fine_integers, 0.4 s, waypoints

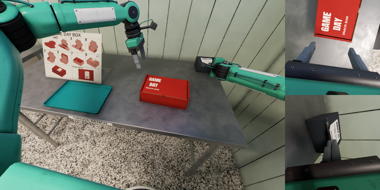R 927 -279 90, 94 4 -33, 33 2 94, 0. L 673 136 201, -2 -25 -97, -100 5 1, 83. Base. Head 12 44. Camera 138 17 499, 70 15 -70, 21 -98 0
92667,-27910,9012,14226,14921,10466,7,67262,13595,20055,20295,-21264,2524,8306,0,0,0,2080,7676

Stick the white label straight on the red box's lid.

90156,-27784,14827,14285,15028,10345,0,67115,13585,20188,20298,-21270,2540,8306,-5,-5,-2,2091,7674
